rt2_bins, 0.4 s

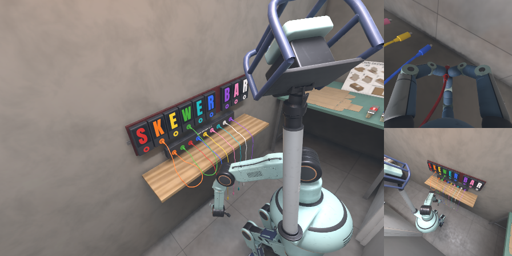R 395 126 325, 45 -38 -81, 24 92 -29, 6, tips 0 -13 132, 8 4 131, -10 6 132. Base. Camera -203 681 1661, 68 -47 -56, -62 -78 -10

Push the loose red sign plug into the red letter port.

0 122 147 172 146 117 103 255 128 129 126 127 127 127 129 127 126 128 128 128
